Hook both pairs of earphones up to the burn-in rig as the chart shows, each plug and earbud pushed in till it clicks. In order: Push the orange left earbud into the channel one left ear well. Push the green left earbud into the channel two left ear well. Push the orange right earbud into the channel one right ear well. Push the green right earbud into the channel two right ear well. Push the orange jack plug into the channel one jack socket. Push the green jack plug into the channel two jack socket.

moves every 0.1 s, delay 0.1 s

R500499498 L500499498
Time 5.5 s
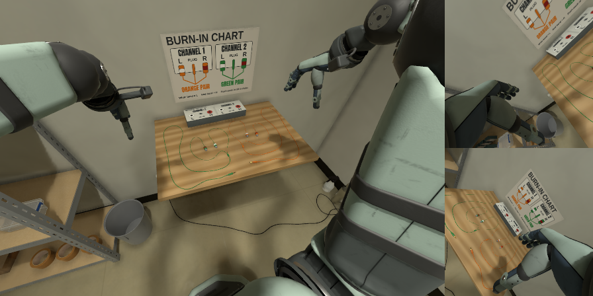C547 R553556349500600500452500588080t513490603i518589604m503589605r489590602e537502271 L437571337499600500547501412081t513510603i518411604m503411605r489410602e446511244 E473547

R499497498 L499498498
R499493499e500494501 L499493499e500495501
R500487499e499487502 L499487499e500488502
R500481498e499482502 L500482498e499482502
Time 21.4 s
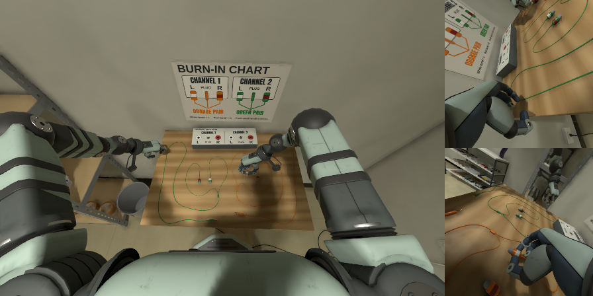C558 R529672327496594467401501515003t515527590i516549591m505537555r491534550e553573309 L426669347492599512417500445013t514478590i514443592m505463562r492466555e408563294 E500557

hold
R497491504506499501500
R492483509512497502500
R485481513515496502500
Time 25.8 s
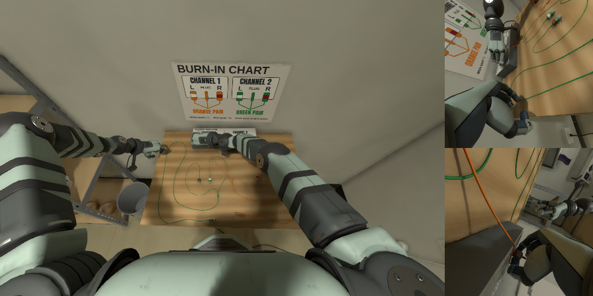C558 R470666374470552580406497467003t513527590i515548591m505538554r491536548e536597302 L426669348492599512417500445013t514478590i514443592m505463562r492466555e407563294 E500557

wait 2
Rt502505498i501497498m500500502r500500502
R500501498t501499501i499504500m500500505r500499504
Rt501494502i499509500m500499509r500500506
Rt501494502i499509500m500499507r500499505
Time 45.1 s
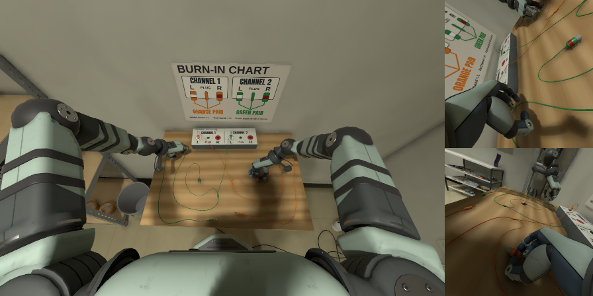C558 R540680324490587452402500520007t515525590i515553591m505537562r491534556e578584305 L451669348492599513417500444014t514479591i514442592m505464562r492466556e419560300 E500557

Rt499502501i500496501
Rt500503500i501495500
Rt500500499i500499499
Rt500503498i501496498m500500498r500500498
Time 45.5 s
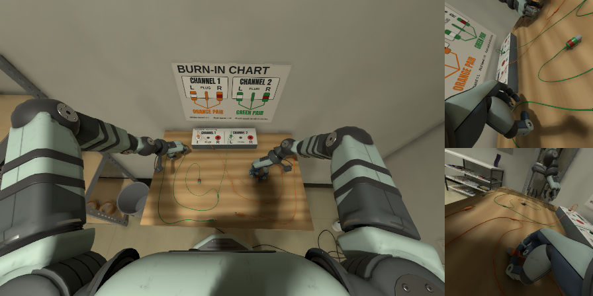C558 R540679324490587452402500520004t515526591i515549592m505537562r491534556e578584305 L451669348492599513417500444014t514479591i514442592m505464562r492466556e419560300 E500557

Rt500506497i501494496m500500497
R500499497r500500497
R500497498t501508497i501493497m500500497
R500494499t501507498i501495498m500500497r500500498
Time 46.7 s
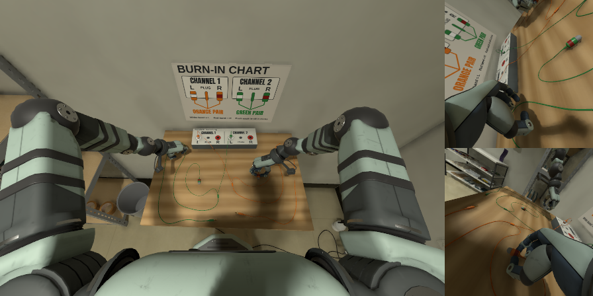C558 R540673324492594468401497515003t515527590i515549592m506538555r491535549e576570307 L451669348492599513417500444014t514479591i514442592m505464562r492466556e419560300 E500557

hold
R498492504506499500500
R495484510512498500500
R488481514515498500500
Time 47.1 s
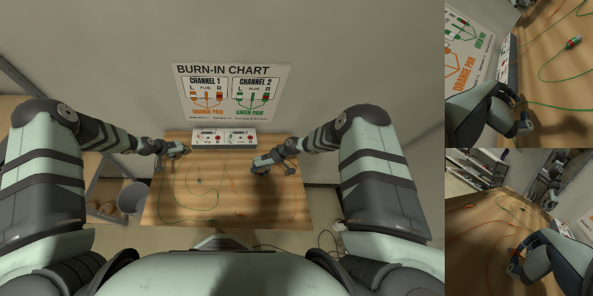C558 R540670326492596474401496514003t515527590i515549592m506538555r491535549e575568306 L450669348492599513417500444014t514479591i514442592m505464562r492466556e419560300 E500557

R483483515517497500500
R480485517518496500500
R479486518518497500500
R478488517518497500500
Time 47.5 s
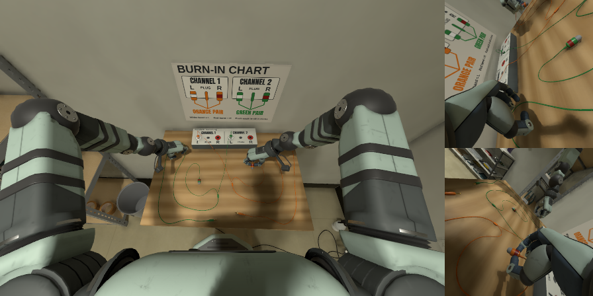C558 R532664334492600499401492508003t515527590i515549592m506538555r491535549e570559307 L451669348492599513417500444014t514479591i514442592m505464562r492466556e419560300 E500557

R477490517518497500500
R477492517518497500500
R477493517518497500500
R476493517518496500500
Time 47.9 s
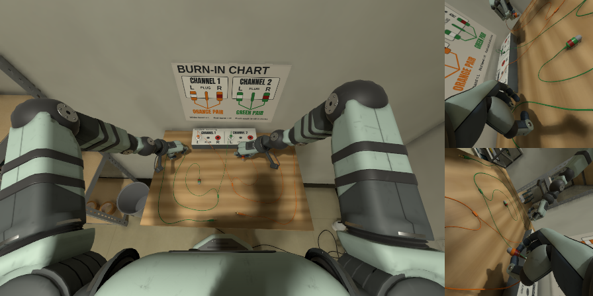C558 R522660343491596525400491501003t515527590i515549592m506538555r491535549e564555307 L451669348492599513417500444014t514479591i514442592m505464562r492466556e419560300 E500557

R476494518518496500500e489503501
R477496518518497500500
R478496518518497500500
R478497519518497500500
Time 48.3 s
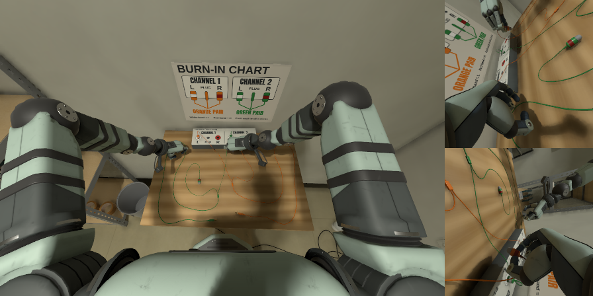C558 R511657352489586550401492493003t515527590i515549592m506538555r491535549e558556308 L451669348492599513417500444014t514479591i514442592m505464562r492466556e419560300 E500557

R478498519518497500500
R479499520518497500500
R480500521518497500500
R481502522519497500500
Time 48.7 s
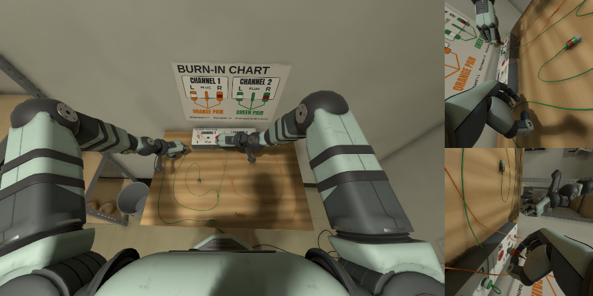C558 R501656362486569571401494486003t515527590i515549592m506538555r491535549e552561309 L451669348492599513417500444014t514479591i514442592m505464562r492466556e419560300 E500557

R484503522518497500500
R490504519513497500500i501497498
R495504516509498500500r500500499
R498503509 L501499499
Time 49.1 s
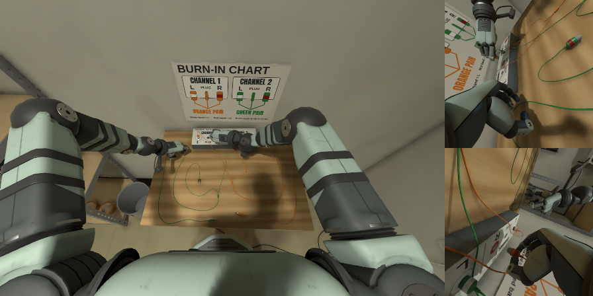C558 R494657372482552584402498481003t515527590i515548592m506538555r491535549e548572309 L451669348492599513417500444014t514479591i514442592m505464562r492466556e419560300 E500557

R500501504
R501500501
hold
hold
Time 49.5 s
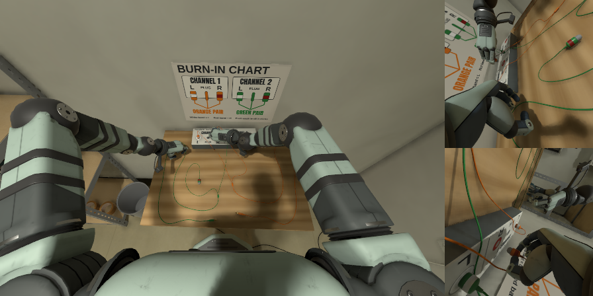C558 R494658374482550585402498480003t515527590i516548591m506538555r491535548e547576308 L451669348492599513417501444014t514479591i514442592m505464562r492466556e419560300 E500557

hold
hold
R502499498
hold
R502498499
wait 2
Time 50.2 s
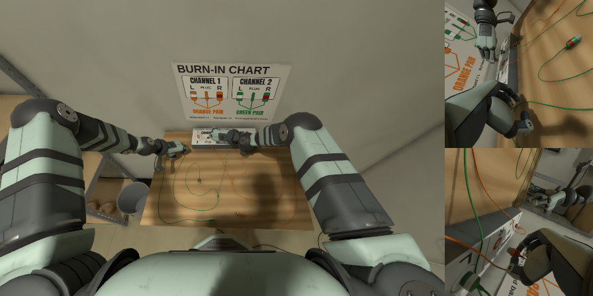C558 R494658374482550585402498480003t515527590i516548591m506538555r491535548e547576308 L451669348492599513417500444014t514479591i514442592m505464562r492466556e419560300 E500557

hold
R501504498501500501500
R501509498
R502510498
R501507499
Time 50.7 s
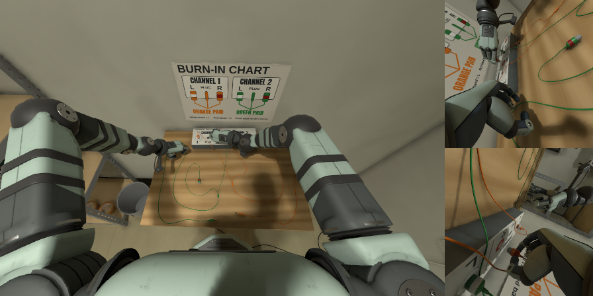C558 R494660374482549585402498480003t515527590i516548591m506538555r491535548e548579308 L451669348492599513417501444014t514479591i514442592m505464562r492466556e419560300 E500557

R501506499
R500505499
R501504498
R501504498
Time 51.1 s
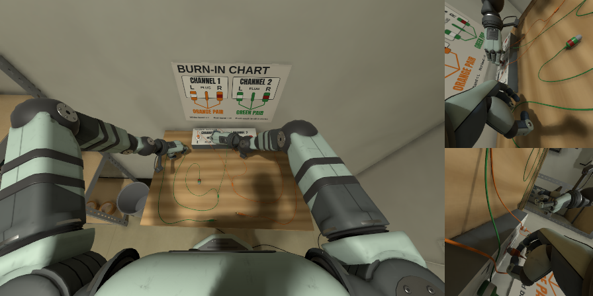C558 R494663374482549585402498480003t515527590i516548591m506538555r491535548e548582308 L451669348492599513417500444014t514479591i514442592m505464562r492466556e419560300 E500557

R501503499
R501504499
R501503499
R501503498i500498500
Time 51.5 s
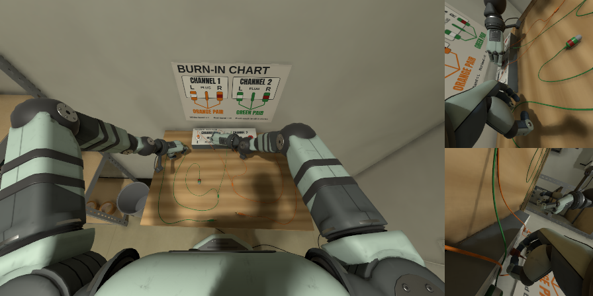C558 R494665374482549585402497480003t515527590i516548591m506538555r491535548e548584307 L451669348492599513417501444014t514479591i514442592m505464562r492466556e419560300 E500557

Rt501504498i500497499
R501502499t502505498i500496499m500500499r500501499
Rt502506498i501495498
Rt502506498i501494498
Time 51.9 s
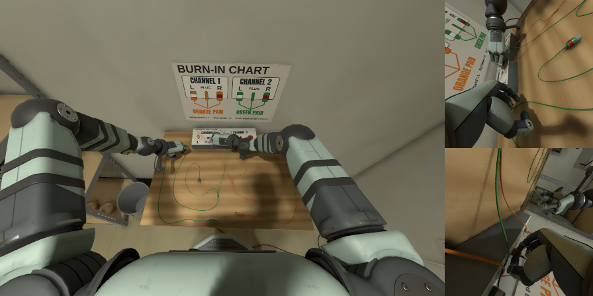C558 R494666375482549585402497480003t514527590i515549591m506538554r491535548e548585307 L451669348492599513417501444014t514479591i514442592m505464562r492466556e419560300 E500557

Rt502505498i501496498m500500499
Rt500502499i500499499m500501500
Rt500499500i500501500m500500501
Rm500500501
Rt501499500i500501500
Rt501498500i500501500
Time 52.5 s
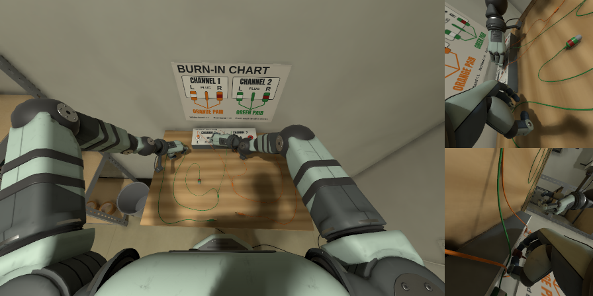C558 R494666374482549585402498480005t514527589i515550592m506538554r491536547e548585307 L451669348492599513417500444014t514479591i514442592m505464562r492466556e419560300 E500557

Rt500496500i499503500
Rt499493501i499507500m500499502r500499503
Rt499496501m500499504r500499504
Rt500499501m500499506r500499504
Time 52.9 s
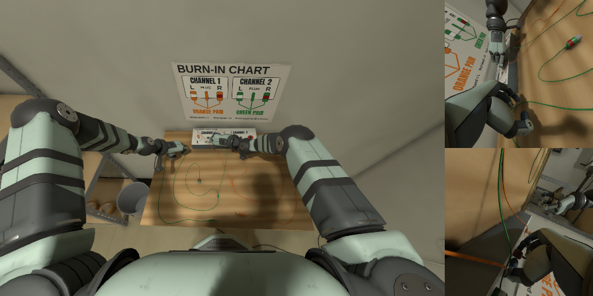C558 R494666374482549585402498480012t514521590i515555592m506537555r491535549e548585307 L451669348492599513417500444014t514479591i514442592m505464562r492466556e419560300 E500557

Rr500499504
Rm500500504r500499504
R501498499
hold
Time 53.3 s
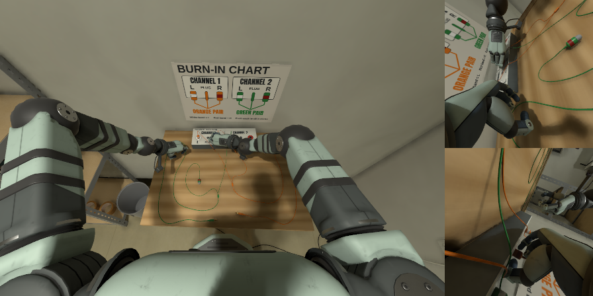C558 R494666374482549585402498480013t514521591i514557592m506536561r491534554e548586307 L451669348492599513417501444014t514479591i514442592m505464562r492466556e419560300 E500557

R501498498r500500501
R501498495m499500501
R502497491
R504495483
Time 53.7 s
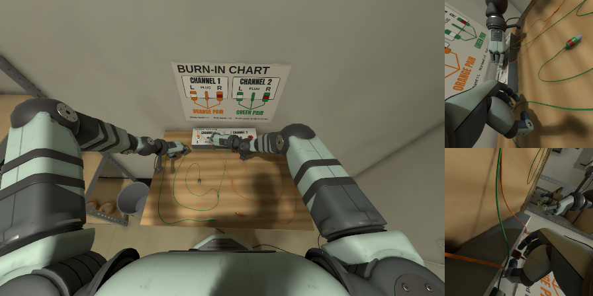C558 R495666373482549585402498480013t514522591i514557592m505537562r491534555e548585307 L451669348492599513417500444014t514479591i514442592m505464562r492466556e419560300 E500557

R508493474499500501500 L501499498499500500500
R516490466497502501500e510476503 L504497495497502500500
R524487463494505501500e515471503 L509496491494505498500
R533487469490508502500 L513495485490507497500
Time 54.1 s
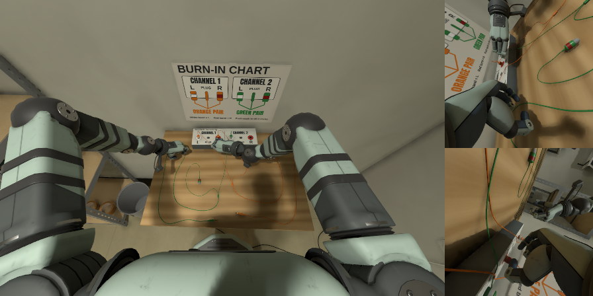C558 R500663361483552584402496483013t514522591i514557592m505536562r491534555e550577308 L452669346493599510416499446014t514479591i514442592m505464562r492466556e420560300 E500557

R540491478486510502500 L516494481487509496500
R545495486485510503500 L518494479486510495500
R547498490485511503500 L518496479486511495500
R548501493485511502500 L518497479486511495500
